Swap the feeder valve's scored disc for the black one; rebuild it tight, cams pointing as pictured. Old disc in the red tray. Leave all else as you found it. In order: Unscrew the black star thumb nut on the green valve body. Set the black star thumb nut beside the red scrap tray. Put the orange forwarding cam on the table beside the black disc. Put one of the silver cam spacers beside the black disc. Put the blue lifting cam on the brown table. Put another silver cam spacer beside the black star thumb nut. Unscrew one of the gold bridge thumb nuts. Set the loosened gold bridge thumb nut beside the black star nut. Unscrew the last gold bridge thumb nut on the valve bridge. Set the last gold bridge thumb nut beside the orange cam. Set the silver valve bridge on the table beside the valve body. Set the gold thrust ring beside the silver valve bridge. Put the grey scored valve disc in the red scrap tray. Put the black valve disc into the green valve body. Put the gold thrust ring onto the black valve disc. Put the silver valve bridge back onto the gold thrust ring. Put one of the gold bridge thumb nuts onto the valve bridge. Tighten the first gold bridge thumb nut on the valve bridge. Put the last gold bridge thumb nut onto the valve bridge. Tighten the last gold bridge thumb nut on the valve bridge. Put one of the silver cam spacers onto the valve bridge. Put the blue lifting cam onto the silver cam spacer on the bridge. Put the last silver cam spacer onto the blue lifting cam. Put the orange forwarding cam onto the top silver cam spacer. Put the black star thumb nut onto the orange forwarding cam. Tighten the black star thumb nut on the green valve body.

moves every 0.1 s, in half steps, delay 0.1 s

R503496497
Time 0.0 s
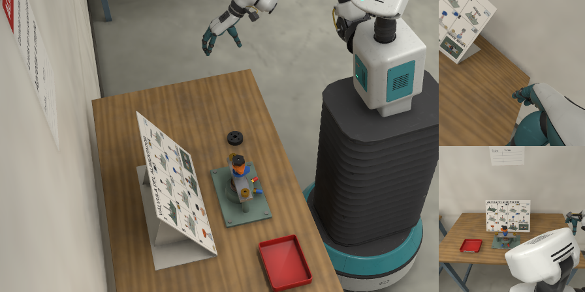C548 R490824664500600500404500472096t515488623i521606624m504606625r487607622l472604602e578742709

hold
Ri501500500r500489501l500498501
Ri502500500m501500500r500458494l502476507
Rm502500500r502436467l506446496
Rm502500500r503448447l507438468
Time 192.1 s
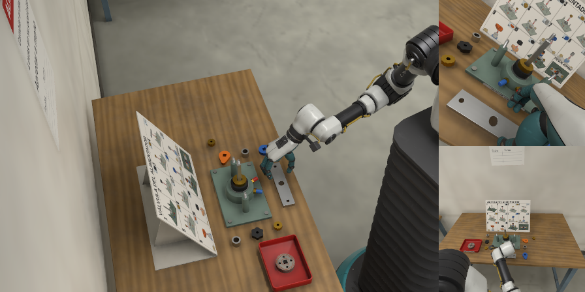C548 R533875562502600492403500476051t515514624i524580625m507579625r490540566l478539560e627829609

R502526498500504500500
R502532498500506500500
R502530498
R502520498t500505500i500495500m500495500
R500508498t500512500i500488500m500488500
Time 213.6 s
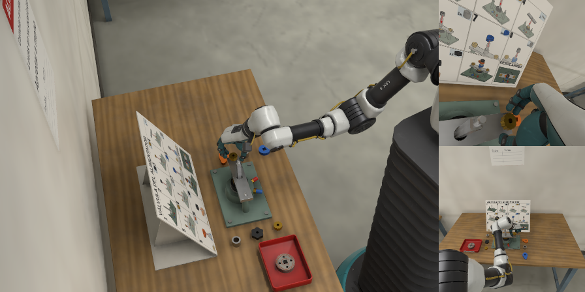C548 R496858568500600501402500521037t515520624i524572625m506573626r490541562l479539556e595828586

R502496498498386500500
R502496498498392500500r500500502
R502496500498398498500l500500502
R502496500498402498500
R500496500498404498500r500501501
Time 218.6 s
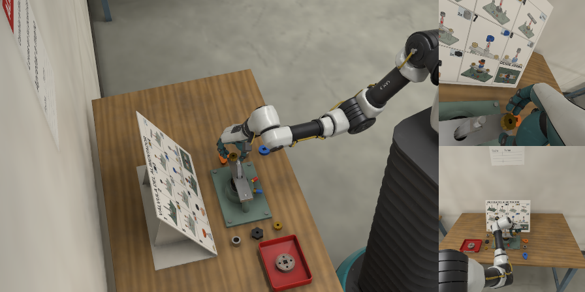C548 R496858568500600501402500521037t515520624i524572625m506572625r490540563l478540557e595828586

R504498497498384500500r500500502
R502496500498392498500r500500502
R502498500498400498500l501500501
R500498500498404498500
R500498500498404500500l500499501
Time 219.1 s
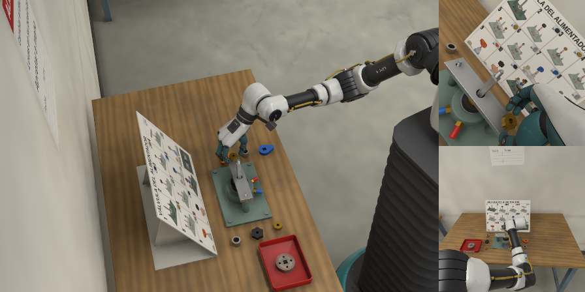C548 R497858568500600501424501435037t515521624i524572625m506572625r490540566l479540559e590817606

R500496500500406500500l500499501
R502496500500406498500
R502496500500402498500
R502496498498406498500
R502496498500416498500
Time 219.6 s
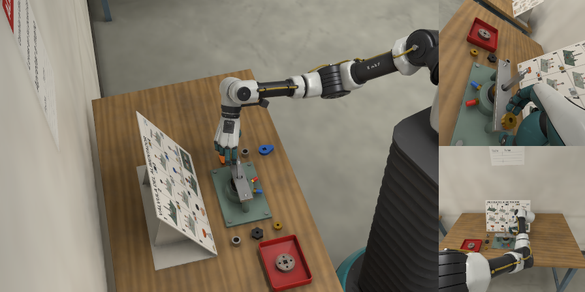C548 R496858568499600500497500400036t515521624i524572625m506572625r490540566l479539560e573808595

R504496497500432498500t500507500i500493500m500492500
R506494497500458498500t500511500i500490500m500489500
Rt500511500i500490500m500489500
R508496501502498500500t500503500i499499500m500499500
R506496501502510502500t501513496i498496498m500496497r500500498l500501498
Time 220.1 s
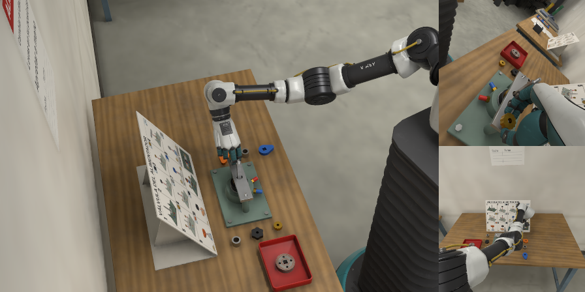C548 R496858567500600500528499404021t515528625i524564625m506564626r490540566l479539560e564801584

R504498501502534502500t503524491i498491496m499491495r500500497l501500497
R504496499500560500500t504528489i498487496m499487494l501500497
R504494499500580500500t504527489i498485495m499486494r500500497l501501497
R504494497498592500500r500500497l501500498
R504494497498598502500i498484495r500500497l500500498
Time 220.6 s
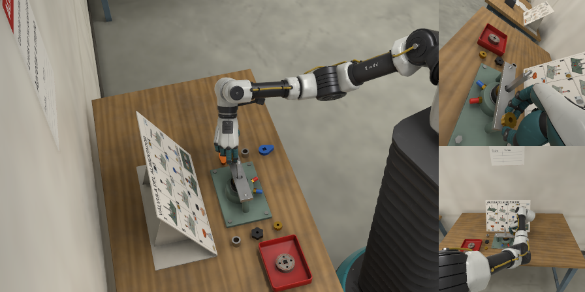C548 R496859568501600501477501403017t514531623i524564625m505563624r490540562l479540556e578811600

R503494495498598502500r500500497l500500498
R503494495498596502500
R503494495498594502500i497485495r500501497l500501498
R501494496500596502500
R501494496500602500500
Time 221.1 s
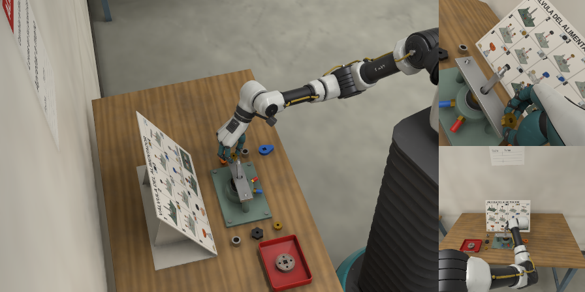C548 R497859568500600500413500451017t513531623i524563625m505563624r491541558l479540553e593820605

R501494496500608500500t506527489r499501499l500501498
R502494498502612502500
R500494498502618502500
R500494498502620500500m501487495r500501499
R500494498502622500500
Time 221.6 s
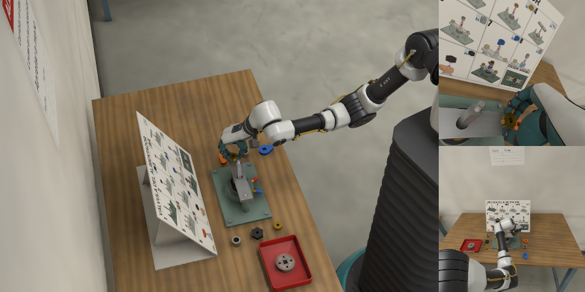C548 R497859568500600499410501543017t514531623i524564625m505563624r490542557l478541551e594829580

R500494498502622500500
R500494498502622498500
R500494498502616498500
R500494498504602497500
R502494500504576499500
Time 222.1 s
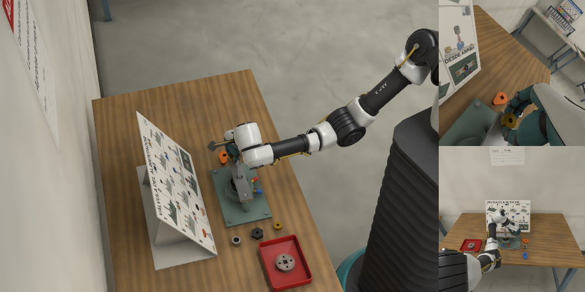C548 R496859567500600499487501599017t513531623i524563625m506563625r490542556l478541551e579819559

R502492500502540500500t507527489r500501499
hold
R502494500500502500500
hold
hold
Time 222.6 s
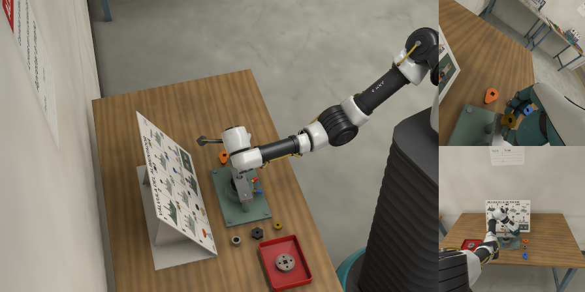C548 R497859567499600500505500600017t515530624i524563625m506562624r490543556l478541551e575815556

Rt505523492i497488496m499490496
R500494500500494498500t502509498i499495499m500496499
R500494500500466498500t500499500i500501500m500501500
R502496500500434500500t500497500i501503500m501503500
R502496500500406500500t500496500i500505500m501505500
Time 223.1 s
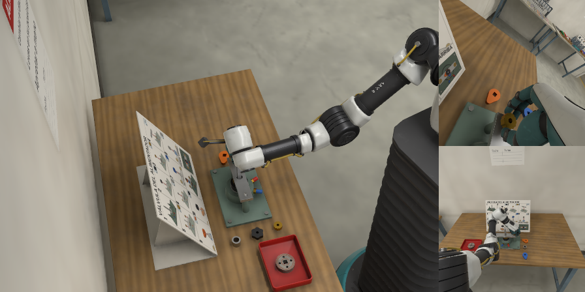C548 R496859568500600500483500599022t514528624i524565625m506564625r490543556l478541551e579819559

R502496500500390500500t501492500i500509500m501509500r500499502l501498502
R504496499500382500500t500492500i499506500r500498506l500498505
R504496499500380502500t500495500m500504500r500499504
R504496499500382502500t500499500r500499507
R504496497500380500500l500501503
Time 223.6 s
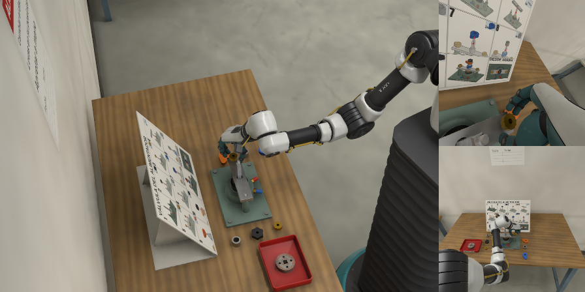C548 R496858568500600500409500540037t515520624i524572625m507572625r490541561l478539555e594829580

R502496498500382500500r500499505l500501503
R502496498500384500500
R502496500498392500500
R502496500498400500500l501499502
R502498500498404500500
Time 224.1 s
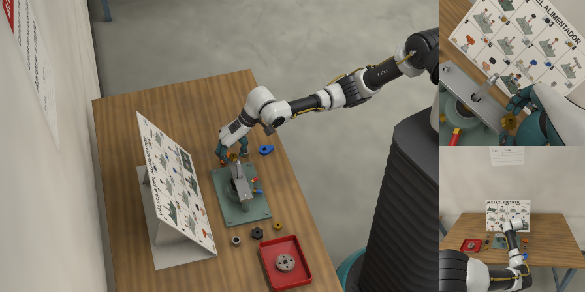C548 R497858568500600501414500448037t515521624i524572625m507572625r490540566l478540559e592820604

R500496498498406498500l501499501
R500496500500404498500
R500496500500402498500
R502498500500400498500
R502496498498406498500
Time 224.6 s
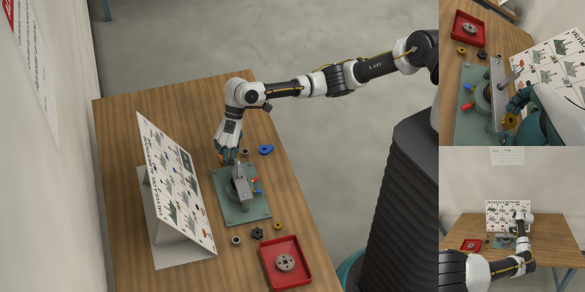C548 R496859568500600501481501402037t515521624i524572625m507572625r490540566l479539560e577810599

R502494498498416498500
R504494497500432500500t500507500i500493500m500492500
R508494497500460500500t500511500i500489500m500489500
Rt500511500i500489500m500490500
Rt500502500i500495500m500495500
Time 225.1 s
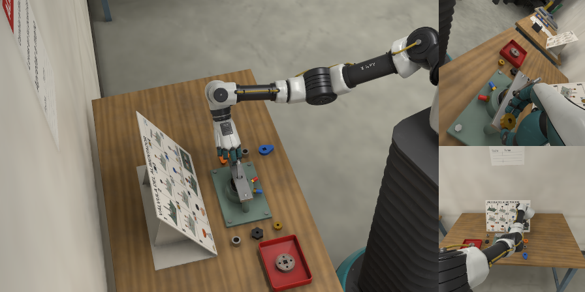C548 R496859568500600499528499404022t515527624i524564626m507564626r490540566l479539560e565801585

R504496499502508500500t501502499i500499499m500499499
R502496500502534500500t502514496i499494498m499493497r500500498l500500498
R502496502500560500500t503526491i498489496m499488494r500500497
R504496501500582500500t504530488i498486495m499486493l501500497
R504496499500592500500t503528489m499486493r500500497
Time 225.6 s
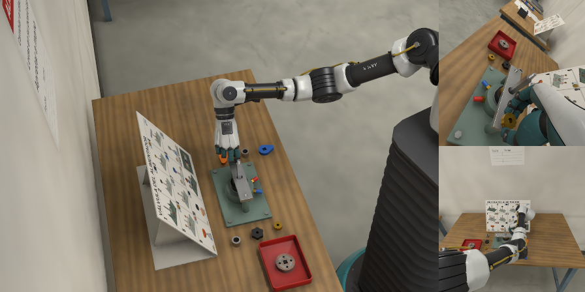C548 R496859568500600501493501400018t515530624i524563625m506563625r490540564l479539557e574809595

R504494497498596500500t503528489i497484495m499484493r500500497l501500497
R504494497498598502500r500500497
R503494495498598502500t505527489m500485494r500500497l500500498
R503494495500596502500r500500497l500500498
R504494497500596502500
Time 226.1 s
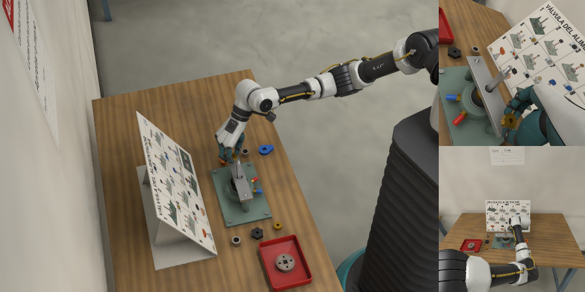C548 R496859568501600500422500438017t513530624i524563625m505562625r491540559l479539554e591818606

R502494498500598502500r500501498l500501498
R502494498500606500500
R502494498502612500500t506526491i497486495m501486494
R502494498502618500500t506525491m501487494r499501499l500501499
R502494498502620500500
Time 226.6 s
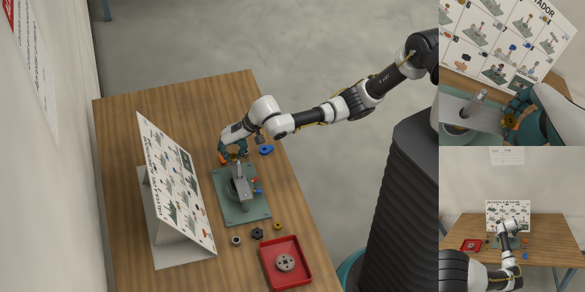C548 R496859568500600499403501524018t514530624i524563625m506562625r491541557l479541552e595829586

R502494498502622500500t505524491i498486495m499488494r499501499
R501494496502622500500t504523492i498487495m499488495r500501499l500501499
R502494498502620500500r500502499
R502494498502614498500t504524491
R502494498502602498500t505525491i497487495
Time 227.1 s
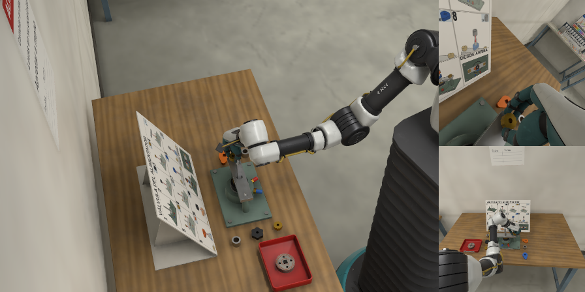C548 R496859568499600499471501596017t514530624i524562625m505562625r490543556l478542551e582822562

R502494498502576498500
R502492498502540498500t506526490i497486495m500487494
hold
Rt506527490
R504494499500500500500
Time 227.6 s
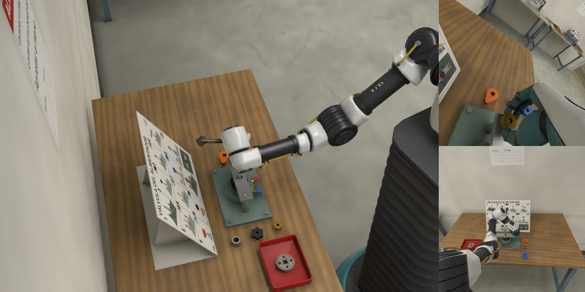C548 R496859568500600500505500600017t514530624i524562625m505562625r490543556l478542551e575815556

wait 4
R502494500
Rt505526491
hold
hold
Rt503515495i498492497m500493497
R502494500500494500500t500501500i500499500m500499500
R502494500500468500500t500498500i500502500m500502500
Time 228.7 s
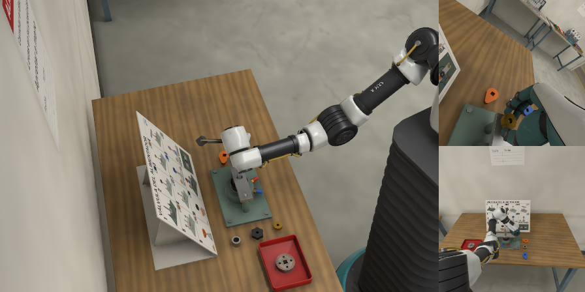C548 R496859568500600500504500600018t514529624i524563625m505562625r490543556l478542551e575815556

R502494500500436502500t500496500i500504500m500504500
R502496500500408502500t501492500i500509500m500509500r500499502l500499501
R504498501500390500500m501509500r500498504l500498504
R504498501500382500500i500505500m501506500r500499503l501497504
R504496499500380500500t500499500i499501500r500499506l501499505
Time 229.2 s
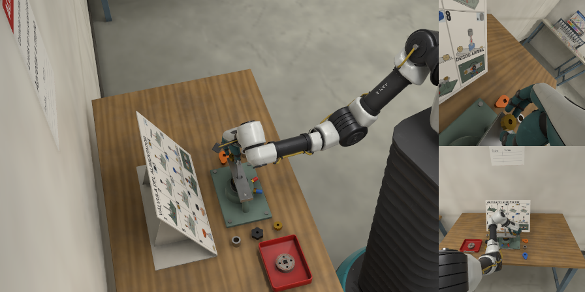C548 R496858568501600500440500580036t515521624i524572625m506572625r490541559l478540553e589827570

R504498497500380500500r500499505
R504498497500380500500t500501500l500500503
R504498497498382500500r500500502
R502496498498386500500r500500502l500500502
R502496498498394500500r500500502
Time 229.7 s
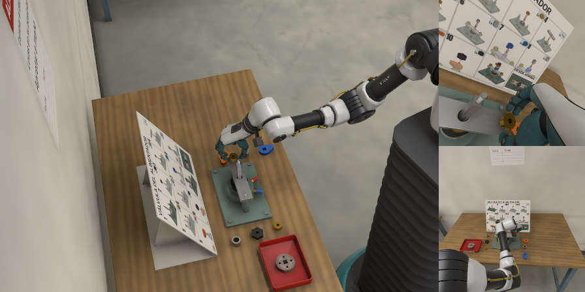C548 R496858568500600501400500490036t515521624i524572625m506573625r490540564l478539558e595825597

R502498500498400500500
R502498500498404498500l501500501
R502496500498406498500
R500496500498406498500
R500498500500404498500
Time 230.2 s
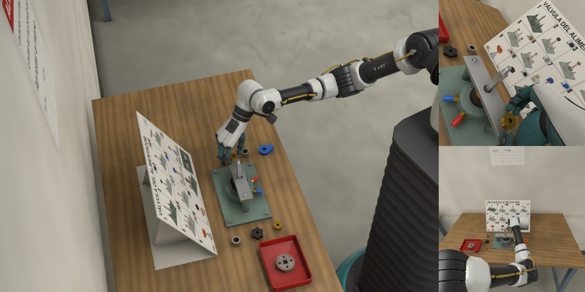C548 R496859568499600501442501419036t515521624i523572625m506573625r490540566l479539559e585814605

R502498498500402498500
R504496497498406498500
R504494497498416498500
R504494497500432498500t500509500i500492500m500492500
R505494495502458498500t500512500i500488500m500488500
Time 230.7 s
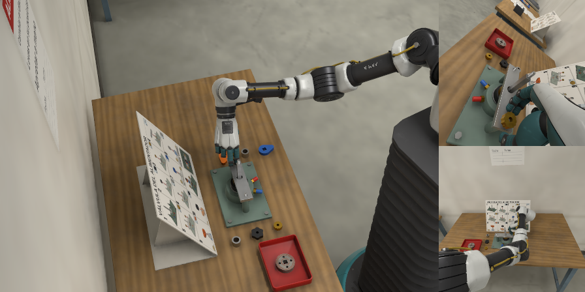C548 R496859568499600499516500401036t515521624i523572625m506573625r490540566l479539560e566803587

Rt500504500i500497500m500497500
Rt501510497i499496498m500496498r500500499l500500499
R506496501500510500500t502521493i499491497m500493496r500500497l500500497
R504496501500534502500t504530488i498485495m499487494
R504496499500556502500r500500497
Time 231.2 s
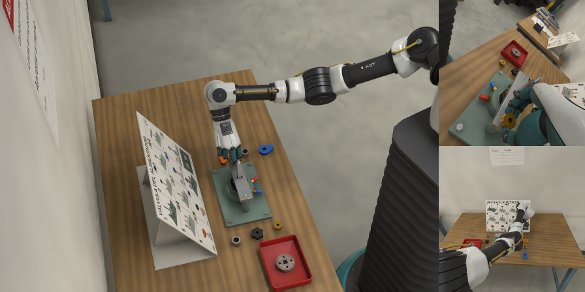C548 R496859568500600500524500403019t514530624i524564625m506564624r490540564l479540558e567803587

R506496499500576500500t505528489i498484495m499487495r500500497l501500498
R504496499500590500500l501501498
R504496497498598500500r500500497l501501498
R504494497498598502500m500488495r500500497l500500498
R504494497498596502500
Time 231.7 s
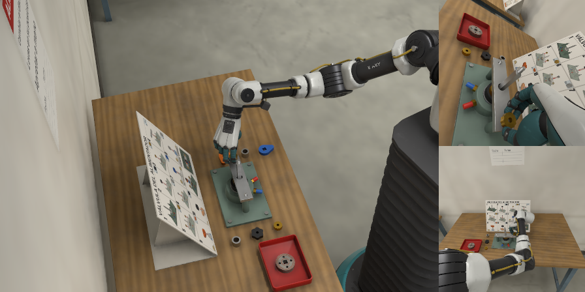C548 R496859568501600500455501411017t514531624i525564625m505563624r490540560l479540555e585814605

R503494495500596502500r500501497l500500498
R503494495500596502500
R503496495500600502500
R501496496500606500500r499501499l500501499
R502494498500614500500
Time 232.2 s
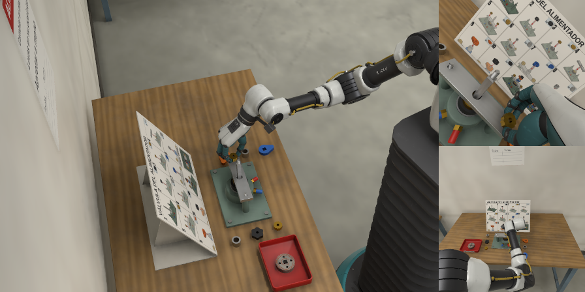C548 R496859568500600500403500474017t513531624i525563625m506563624r490541557l479540552e595825597

R502494498502616500500
R500496498502618500500t506528489r500501499l500501499
R500496498502622500500
R500494498504620499500
R500494498504620499500
